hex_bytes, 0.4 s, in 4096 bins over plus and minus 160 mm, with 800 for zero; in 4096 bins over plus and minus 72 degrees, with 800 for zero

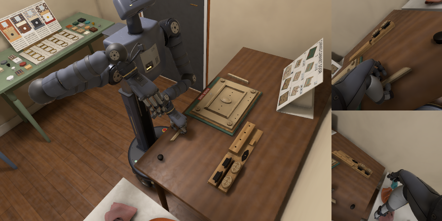R -120 600 607, 0 100 0, 79 0 -62, 96, tips 15 -12 123, 21 106 124, 4 106 125, -13 107 122, -28 104 102. L -39 1037 805, 0 100 0, -79 0 61, 13, tips 18 -27 106, 18 -67 108, 6 -44 74, -10 -40 66, -21 -40 59. Base. Camera 1052, -8 72 68, 99 11 0

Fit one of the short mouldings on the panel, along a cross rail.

8008008008008008000008008008008008008008008008008008008008008008008007FA89A800800800DDC800800800800800800800800800800800800800800800800800800
